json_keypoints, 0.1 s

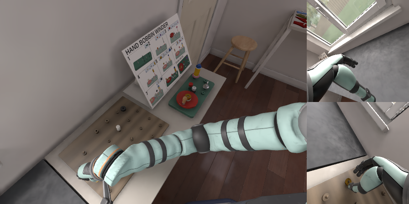R 574 -258 52, 0 0 -100, 97 -26 0, 27, tips 13 20 105, 20 59 106, 6 59 105. L 538 159 318, 0 0 -100, -100 0 0, 81, tips 13 10 103, 18 -89 104, 3 -90 105. Base. Camera 402 -136 612, -7 -60 -79, -100 8 3
{"right": {"points": [573.9, -258.2, 172.4, 551.0, -252.2, 52.4, 596.1, -264.3, 52.3], "thumb": [12.6, 19.7, 104.6], "index": [19.9, 59.0, 105.6], "middle": [5.8, 58.8, 105.0]}, "left": {"points": [537.9, 158.6, 438.3, 487.3, 158.9, 318.5, 587.9, 158.9, 318.2], "thumb": [12.8, 10.3, 103.3], "index": [17.8, -89.0, 104.3], "middle": [3.4, -89.5, 105.3]}, "base": [0.0, 0.0, 0.000]}

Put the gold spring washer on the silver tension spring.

{"right": {"points": [573.7, -258.6, 168.4, 550.8, -252.6, 48.5, 595.9, -264.7, 48.3], "thumb": [12.6, 19.8, 104.6], "index": [20.2, 59.4, 105.8], "middle": [5.9, 58.8, 105.0]}, "left": {"points": [537.9, 158.5, 438.4, 487.2, 158.9, 318.6, 587.8, 158.9, 318.2]}}
